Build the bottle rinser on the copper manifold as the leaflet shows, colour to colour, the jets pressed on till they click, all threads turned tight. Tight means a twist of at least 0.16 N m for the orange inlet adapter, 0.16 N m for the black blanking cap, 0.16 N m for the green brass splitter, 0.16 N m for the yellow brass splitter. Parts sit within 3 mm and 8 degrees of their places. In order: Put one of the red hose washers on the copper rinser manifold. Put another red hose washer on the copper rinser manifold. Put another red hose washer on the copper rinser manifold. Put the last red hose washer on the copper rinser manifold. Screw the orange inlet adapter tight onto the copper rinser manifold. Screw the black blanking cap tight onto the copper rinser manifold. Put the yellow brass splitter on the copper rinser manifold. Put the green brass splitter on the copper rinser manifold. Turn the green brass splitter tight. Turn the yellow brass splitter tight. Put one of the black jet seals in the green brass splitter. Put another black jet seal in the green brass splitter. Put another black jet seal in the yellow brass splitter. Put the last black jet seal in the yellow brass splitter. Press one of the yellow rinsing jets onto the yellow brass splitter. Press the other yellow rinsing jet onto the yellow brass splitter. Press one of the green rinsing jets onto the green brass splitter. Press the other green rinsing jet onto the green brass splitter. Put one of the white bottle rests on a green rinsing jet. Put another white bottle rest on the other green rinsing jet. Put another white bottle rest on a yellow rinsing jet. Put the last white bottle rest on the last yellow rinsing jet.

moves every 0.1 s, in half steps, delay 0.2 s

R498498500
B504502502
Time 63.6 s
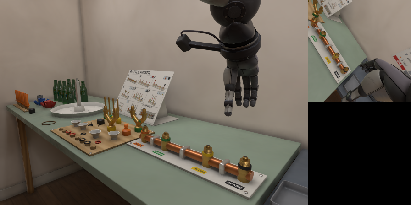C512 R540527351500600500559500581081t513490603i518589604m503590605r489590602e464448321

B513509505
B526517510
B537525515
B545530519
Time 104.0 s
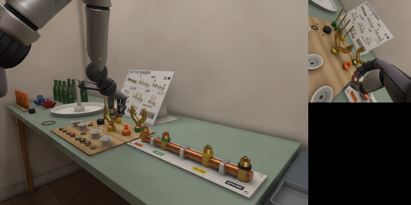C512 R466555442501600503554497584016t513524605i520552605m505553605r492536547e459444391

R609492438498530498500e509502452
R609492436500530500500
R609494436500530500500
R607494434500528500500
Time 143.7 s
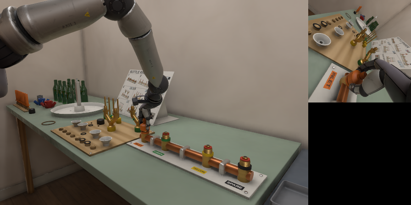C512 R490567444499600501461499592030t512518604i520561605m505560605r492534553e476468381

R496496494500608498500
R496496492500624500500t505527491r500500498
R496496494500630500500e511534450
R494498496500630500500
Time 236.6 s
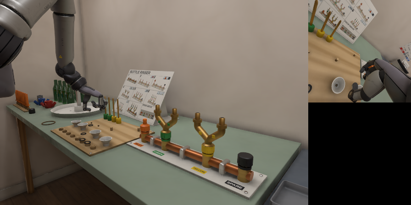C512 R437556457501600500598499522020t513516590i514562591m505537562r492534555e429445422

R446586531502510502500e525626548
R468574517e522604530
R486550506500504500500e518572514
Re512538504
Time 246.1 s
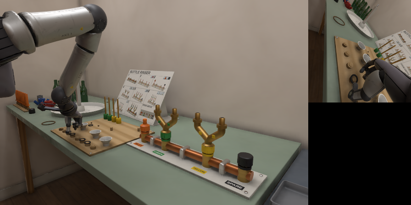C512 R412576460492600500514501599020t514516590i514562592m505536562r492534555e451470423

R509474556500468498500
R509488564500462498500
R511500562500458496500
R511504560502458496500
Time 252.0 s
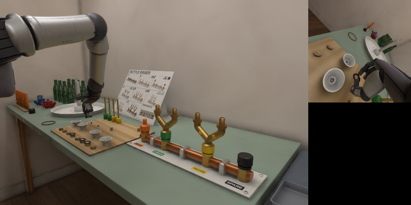C512 R418571494500600500440500580006t515525590i515551591m505536558r492535551e450476427

R477502452498542502500
R479502454500542502500e478470504
R479504454500542502500e480478504
R479504454500542502500e482484506
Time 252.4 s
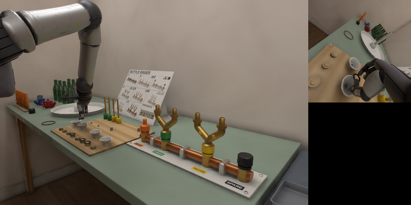C512 R413571485498600499463500593006t515525590i515551591m505536558r492535551e446467426

R477506452498544502500e482490508
R475508452498542502500e482496512
R475514450498540500500e484508514
R477518452500538500500e488518516
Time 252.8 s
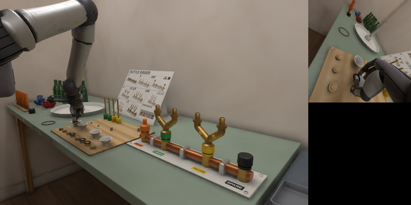C512 R409572476496600500489500599006t515525590i515551591m505536558r492535551e443464427

R481524460500530500500e494528516
R486526474500522502500e496530516
R492520488
hold
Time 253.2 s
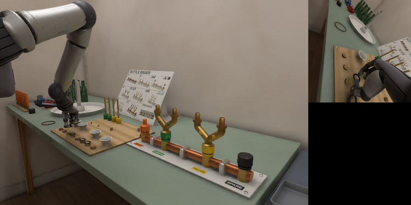C512 R406575468496600501511500599006t515525590i515551591m505536558r492535551e441467430

hold
hold
R500506500498500494500e494504506
R500512500496500490500e490510510
R498514502e496516508
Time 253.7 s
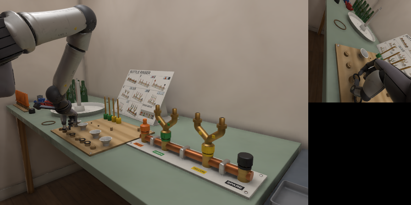C512 R405577467495600501514500599006t515525590i515551591m505536558r492535551e441469431

R498512500e506516502
R498508500e508514500
R500506500e504510500
Re502504500
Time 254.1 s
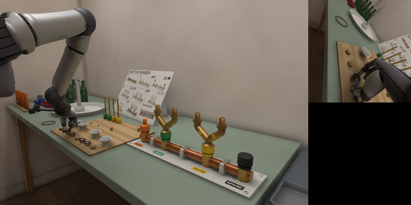C512 R405579467499600499514501599006t515525590i515551591m505536558r492535551e440472432

hold
hold
hold
hold
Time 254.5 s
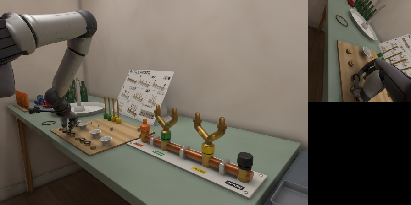C512 R405580467499600499514501599006t515525590i515551591m505536558r492535551e441473432

hold
hold
R500502500
hold
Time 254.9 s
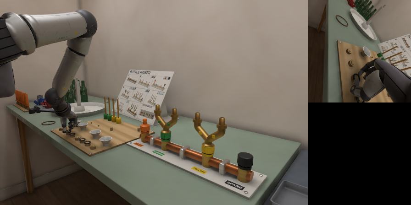C512 R405580467499600499514501599006t515525590i515551591m505536558r492535551e441473432

hold
hold
R498500500t500501500i500499500
Rt500499500i500501500
Rt500498500i500502500
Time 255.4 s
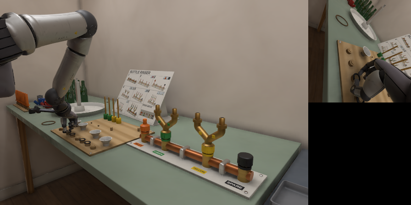C512 R405580467499600499514501599005t515525590i515550591m505536558r492535551e441473432

Rt500496501i500504500
Rt499495502i499505501
Rt499491501i498511501m500500501r500500501
Rt499490501i498511501m500500503r500499503
Ri499506500m500500504
Rt500499500r500499503
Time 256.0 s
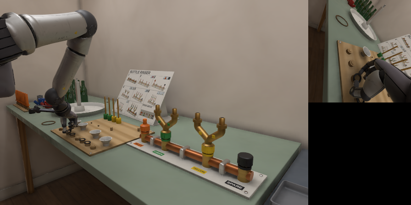C512 R405580467499600499514501599013t514520591i514556591m505536558r492535551e441473432

Rt500502500
hold
hold
R500488500
R500474500m500500501
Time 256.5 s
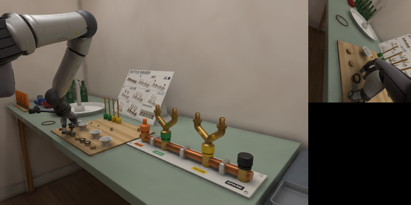C512 R405580467499600499514501599021t513516591i514562591m505536562r492534555e441473432

R500456500
R498444498
R498448500
R498460500
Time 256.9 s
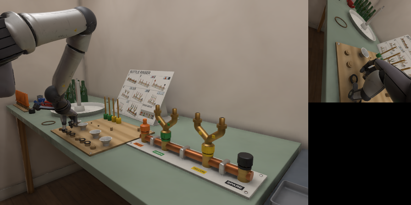C512 R405577467499600499514501599020t513517591i514562591m505536562r492534555e441469431

R500478500
hold
hold
hold
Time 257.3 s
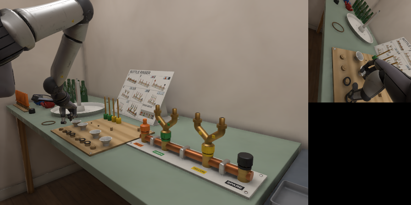C512 R405569467499600499514501599020t513517591i514562591m505536563r492534555e440462428

hold
Rt501498503i500503504m500500503
Rt501492510i501511512m499504519
Rt502481513i503520513m499524537
Rt500477509i504522507m499544537
Rt499481503i505512502m500545523
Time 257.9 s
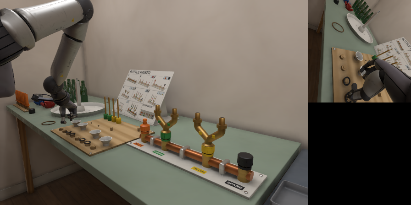C512 R405569467499600499514501599025t514514595i513567597m505536568r492534555e440462428

Rt498490500i504504500m502533507
Ri503502500m501516500
hold
hold
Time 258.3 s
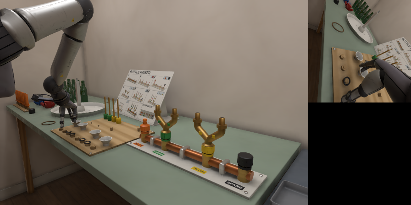C512 R405569467499600499514501599081t514491604i519587605m504583606r492534555e440462428

R496502500502502498500t500508501i500496501m500496500
R494506498504502498500t500516501i500488501m500488500
R494510498506500498500i500489500m500488500
R496510498506500498500t499512500i500492499m500488500
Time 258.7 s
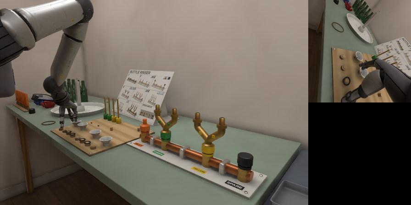C512 R405569467500600499514501599081t513492604i520587605m505589605r492534555e439462428

R498508498506500500500t499513500i500493499m500488500
Rt500507500i500489500m500488500
Rt500507500i500488500m500490500
Rt500505500i500499500m500499500
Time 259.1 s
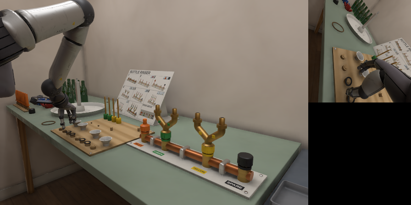C512 R405571467501600503515497599052t512509605i520574605m505573605r492534555e440465429

Rt500501500i500498500m500497500
R498502500t500502500i500497500m500497500
R498512500t501500500i500496500m500497500
R500526500t500505499m500498499
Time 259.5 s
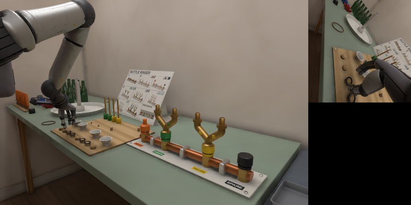C512 R405571467500600503515496599038t512516605i520567605m505566605r492534555e440465429

R500532500t500500499m501500500
R500530500t500499500
R500522500500500498500
R498516500e506520504
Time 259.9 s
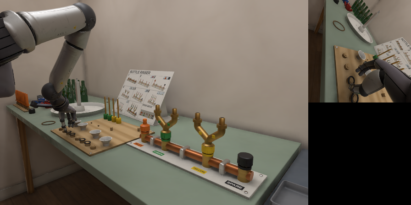C512 R405575467500600503515497599032t513518604i520563605m505562605r492534555e441469431

Rm499500500e504514502
hold
R500500500
hold
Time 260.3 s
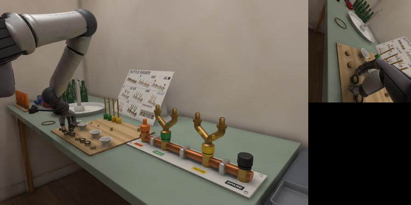C512 R404578467501600503515497599034t513516604i520563605m506563605r492534555e441473432

hold
Rt500505500i500495500m500495500
hold
Rt500505500i500494500m500495500
Rt500504500i500494500m500495500
Rt500504500i500494500m500495500
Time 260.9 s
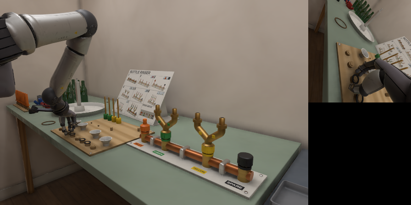C512 R405578467501600503515497599028t513519604i520559606m505559605r492534555e441473432

Rt500504500i500494500m500495500
Rt500501500i500498500m500499500
Rt500505499i499497499m500498499r500500499
Rt500508498m500497498r500500497
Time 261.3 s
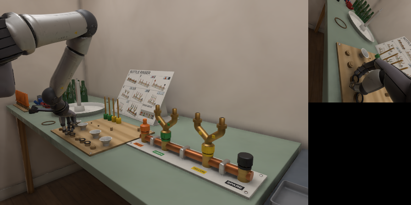C512 R405578467501600503515497599020t513522605i520553606m505554606r492534555e441473432

hold
Rt501509498i500495499m500496499
Rr500500498
Rr500500498
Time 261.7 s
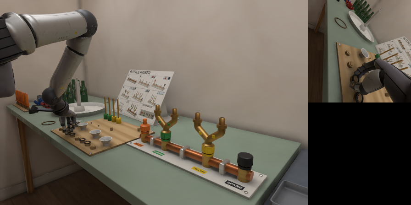C512 R405578467501600503515497599019t513523604i520554606m505554605r492534553e441473432

hold
Rr500501498
hold
R500494500
R500482500
R498466500t501508498r500501499
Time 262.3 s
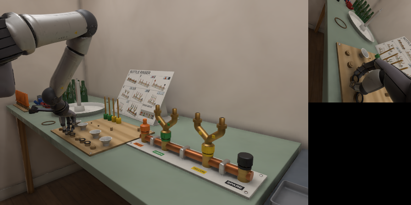C512 R405578467501600503515497599018t513523605i521553606m505554606r492534550e441473432

R498452500
R506440496500502500500
R520430492500506500500
R542428485500510500500
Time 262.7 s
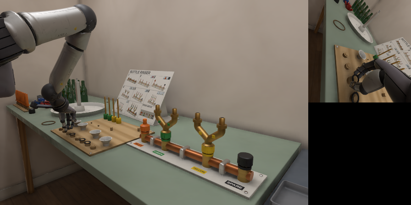C512 R405573467501600503515496599018t513523604i521553606m505554606r492535549e441468430

R570430475498516500500
R593438465498520500500
R605448462500522500500
R609456460500524500500
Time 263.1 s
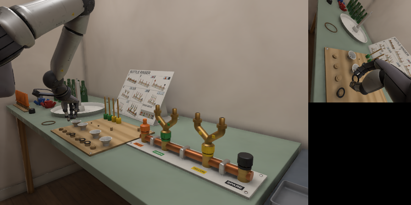C512 R411561465501600503520497598018t513523604i521553606m505554606r492536548e443455421

R611462460500528500500e535462407
R613464458498530500500e527466406
R613466458498530500500e517470412
R613468458500530500500
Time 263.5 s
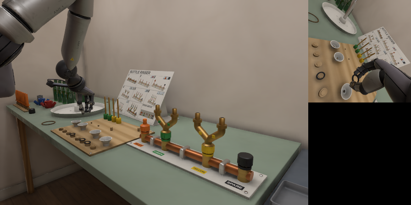C512 R431552457501600503534497594018t513523604i521553606m505554606r492536548e450446405

R613470460500532500500
R613470460500532500500
R615470460498530500500
R615472460498530498500
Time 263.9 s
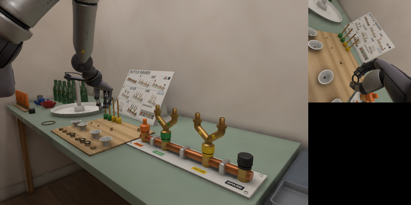C512 R452547450501600503552497586018t513523604i521553606m505554606r492536548e453441389

R615472460498530498500
R613474460500528498500
R615474460500526500500
R613478460500522500500
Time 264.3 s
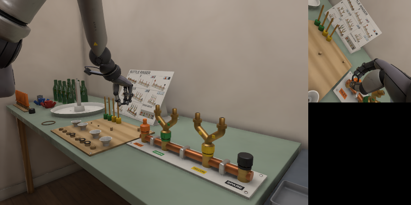C512 R472542442501600502567498574018t513523604i521553606m505554606r492536548e450437381

R609482460498520500500
R591490467498516498500
R566502477
R538508487500506498500
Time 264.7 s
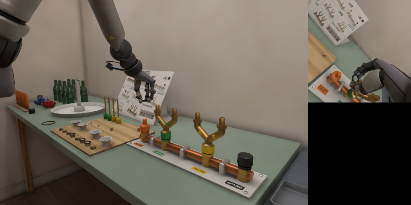C512 R493538435501600502577498564018t513523604i521553606m505554606r492536548e449436380

R518508492
hold
hold
Ri498495498
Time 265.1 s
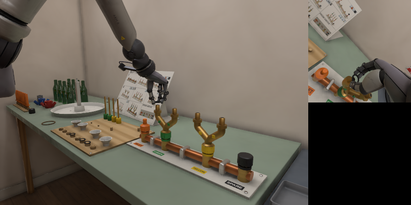C512 R502539431502600501580498560018t513523604i521553606m505554606r492536548e451438381

hold
hold
hold
R496496502
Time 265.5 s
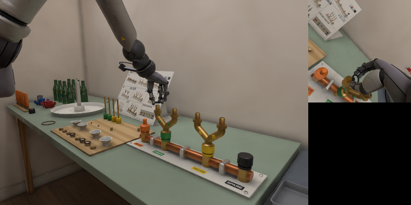C512 R502539431502600501580498560018t513523604i520553605m505554606r492536548e452439381

hold
hold
hold
hold
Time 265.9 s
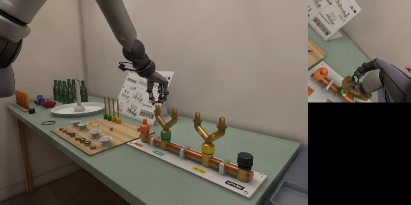C512 R502539431502600502580498560018t513523604i519553605m505554606r492536548e451438381

R500502502498500498500
R500508504
R498518504498500498500
R498526502
R498528500
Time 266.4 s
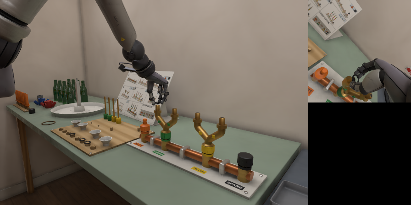C512 R502540432503600501580497560018t513523604i519553605m505554606r492536548e452439381

R498524500e522522486
Re514514488
hold
hold
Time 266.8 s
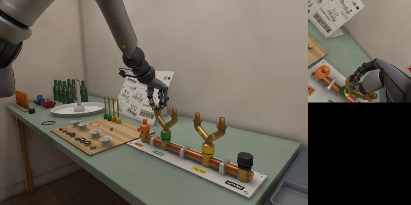C512 R502545432503600500580497560018t513523604i519553605m505554606r492536548e455442380

hold
Rt500504499i500498499m500498499
Rt500499500i500499500m500499500
Rt500499500i500502500m500502500
Rt500498500i500503500m500503500
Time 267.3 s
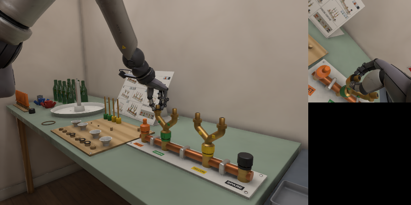C512 R502545432503600500580497560018t513522604i520553605m505554606r492536548e456443379

Rt500497500i500504500m500505500
Rt500494500i500508500m500507500r500499502
Rt500496500r500499504
Rt500498500i500504500r500499505
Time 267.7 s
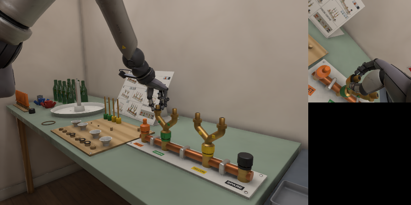C512 R502545432503600500580497560024t513520605i520556605m505557606r492536548e456443379

Rr500499504
Rr500499503
hold
hold
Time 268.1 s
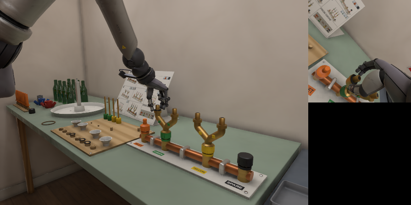C512 R502545432503600500580497560033t513516605i520562605m505562606r492534553e456443379

R498488500i500501500r500500501
R498474500
R498454500
R494444504
R472454522500496500500
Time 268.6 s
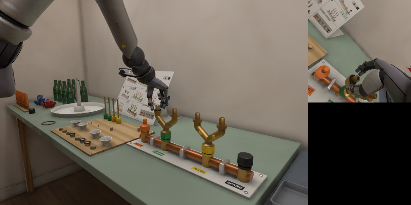C512 R502543432503600501580497560034t513516605i520563605m505562606r492533555e455442380

R445474541500494500500
R417500557500490500500
R401516562500486500500
R389528560500482500500
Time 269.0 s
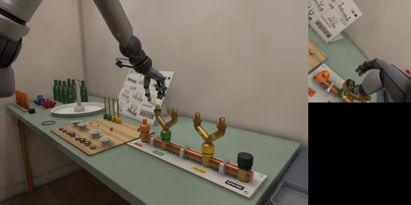C512 R498536435503600501579497561034t513516605i520563605m505562606r492534556e447435384

R385532556500480500500e514514520
R383534552500480500500e518518522
R381536548500480502500e518522530
R379536542502478502500e513524540
